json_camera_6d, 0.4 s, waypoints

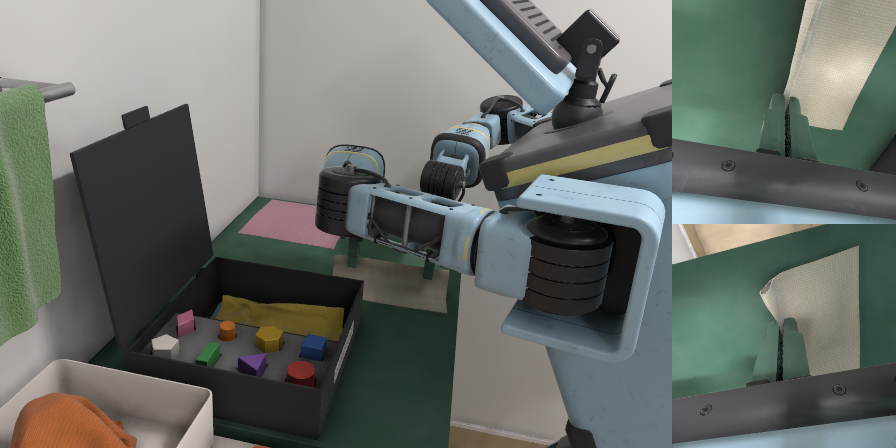R 197 103 1253, -6 91 40, -22 38 -90, 2. L 38 80 1283, -6 92 40, -21 38 -90, 2. Base. Camera 629, 6 -91 -40
{"right": {"position": [0.197, 0.103, 1.253], "rotation": [0.974, 0.145, -0.174, -0.217, 0.378, -0.900], "gripper": 0.002}, "left": {"position": [0.038, 0.080, 1.283], "rotation": [0.976, 0.141, -0.167, -0.208, 0.375, -0.903], "gripper": 0.002}, "base": [0.000, 0.000, 0.000]}

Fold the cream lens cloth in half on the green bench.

{"right": {"position": [0.200, 0.111, 1.277], "rotation": [0.974, 0.146, -0.174, -0.218, 0.379, -0.899], "gripper": 0.005}, "left": {"position": [0.042, 0.088, 1.306], "rotation": [0.976, 0.142, -0.167, -0.209, 0.377, -0.903], "gripper": 0.000}, "base": [0.000, 0.000, 0.000]}
